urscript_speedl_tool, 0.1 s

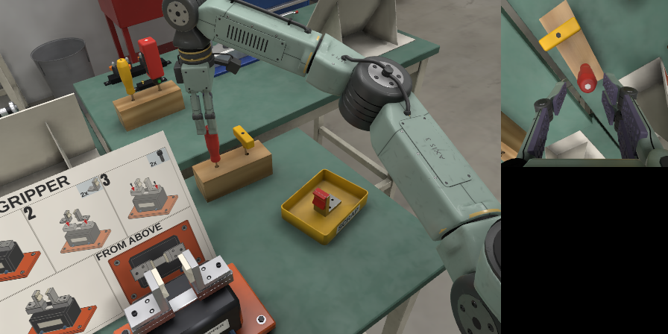R -133 482 700, 0 100 1, -2 1 -100, 50. Base. Camera 697, -5 67 74, 100 8 0

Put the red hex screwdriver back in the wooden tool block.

speedl(in_tool([0.022, 0.028, -0.084, 0.11, -0.05, -0.27]), a=5)
rq_move(149)
set_base([0.000, 0.000, 0.00])
